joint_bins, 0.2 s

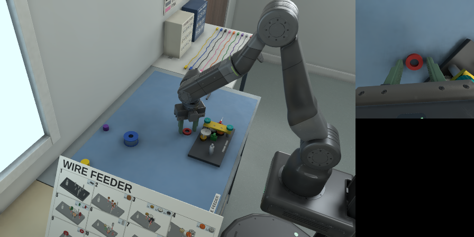R joints -4 39 95 0 46 54, 521 -29 875, 0 0 -100, -76 -65 0, 48. Torso joints 440. Base. Camera 253 843 1688, 26 -72 -64, -92 -39 7

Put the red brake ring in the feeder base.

128 129 128 128 126 128 111 128 128 128 128
